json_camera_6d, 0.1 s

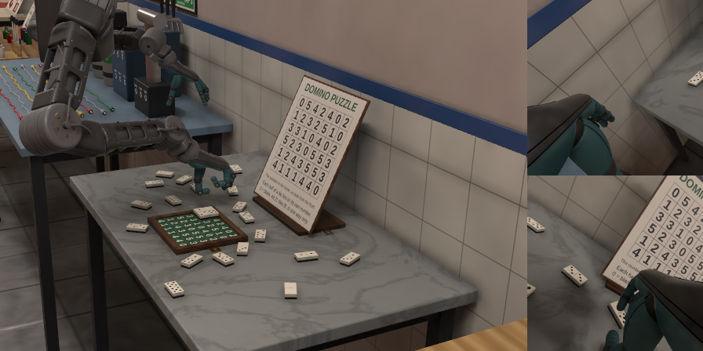R -123 47 1965, 11 92 37, 93 -23 28, 19, tips 17 23 107, 17 71 108, 7 43 74, -10 40 66. L -247 -237 2426, -2 94 34, -99 4 -15, 96, tips 15 12 123, 21 -106 124, 4 -106 125, -13 -107 122. Camera 755, 2 -94 -34
{"right": {"position": [-0.123, 0.047, 1.965], "rotation": [-0.343, -0.318, 0.884, 0.932, -0.229, 0.280], "gripper": 0.019, "thumb": [0.017, 0.023, 0.107], "index": [0.017, 0.071, 0.108], "middle": [0.007, 0.043, 0.074], "ring": [-0.010, 0.040, 0.066]}, "left": {"position": [-0.247, -0.237, 2.426], "rotation": [0.154, 0.337, -0.929, -0.988, 0.036, -0.151], "gripper": 0.096, "thumb": [0.015, 0.012, 0.123], "index": [0.021, -0.106, 0.124], "middle": [0.004, -0.106, 0.125], "ring": [-0.013, -0.107, 0.122]}}

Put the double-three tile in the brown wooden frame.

{"right": {"position": [-0.104, 0.031, 2.015], "rotation": [-0.269, -0.323, 0.908, 0.962, -0.138, 0.236], "gripper": 0.018, "thumb": [0.017, 0.023, 0.106], "index": [0.017, 0.071, 0.108], "middle": [0.007, 0.043, 0.074], "ring": [-0.010, 0.040, 0.065]}, "left": {"position": [-0.248, -0.238, 2.427], "rotation": [0.155, 0.336, -0.929, -0.988, 0.036, -0.152], "gripper": 0.096, "thumb": [0.015, 0.012, 0.123], "index": [0.021, -0.106, 0.124], "middle": [0.004, -0.106, 0.125], "ring": [-0.013, -0.107, 0.122]}}
